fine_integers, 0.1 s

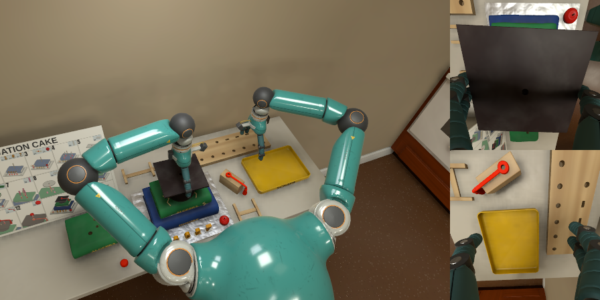R 507 -180 166, 0 -1 -100, 100 8 0, 124, tips 0 -71 146, 12 69 147, -12 70 147. L 399 132 211, 0 1 -100, -100 -4 0, 126, tips 0 80 142, 12 -80 143, -12 -80 143. Base. Camera -243 307 1133, 58 -29 -76, -33 -94 11
50653,-18045,16551,21245,23018,-118,12395,0,-7117,14557,1151,6931,14650,-1152,7044,14684,39947,13233,21145,-22623,21722,76,12610,0,8002,14198,1152,-7982,14293,-1152,-7956,14303,0,0,0

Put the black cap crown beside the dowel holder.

48915,-13279,17951,21286,23025,-104,11912,0,-6878,14515,1152,6588,14678,-1152,6644,14684,40199,14000,22745,-22627,21717,86,12610,0,7375,14464,1152,-7408,14539,-1152,-7359,14555,-13,21,0
